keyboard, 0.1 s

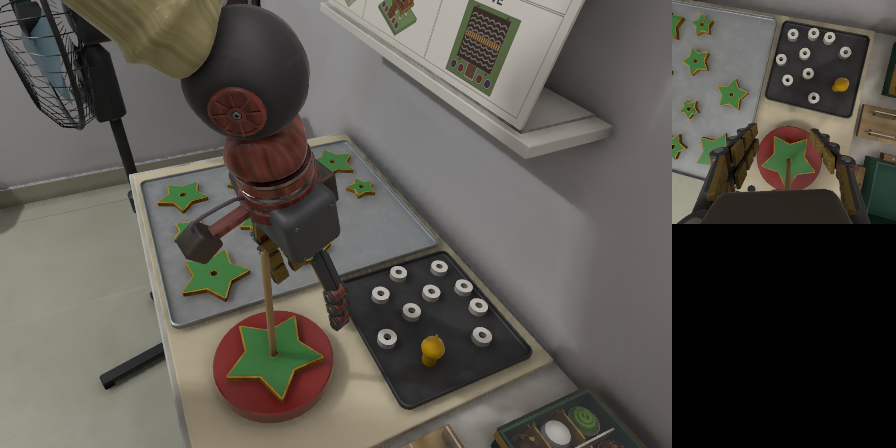R -12 388 335, 15 97 19, 64 5 -76, 82. Camera 497, 3 65 76, 100 -4 0

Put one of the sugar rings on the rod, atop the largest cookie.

> d7 s1 k1 e4 j1 x40
